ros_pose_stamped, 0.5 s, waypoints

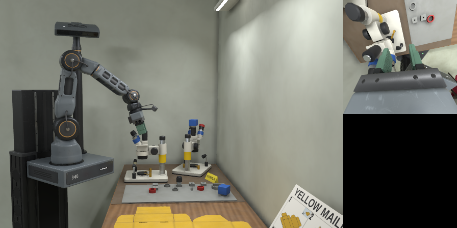R 269 311 1076, 26 17 -95, 56 -83 0, 42. Base. Camera 1295 -915 1306, -56 82 -9, 82 57 1
pose: {position: {x: 0.2690, y: 0.3114, z: 1.0764}, orientation: {x: -0.944, y: -0.289, z: -0.150, w: 0.046}}
gripper: {position: 0.0424}
base: {forward: 0.0000, left: 0.0000, turn_left: 0.000}

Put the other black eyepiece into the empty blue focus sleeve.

pose: {position: {x: 0.4319, y: 0.3446, z: 0.9605}, orientation: {x: -0.975, y: -0.222, z: -0.029, w: 0.004}}
base: {forward: -0.0002, left: 0.0000, turn_left: -0.001}
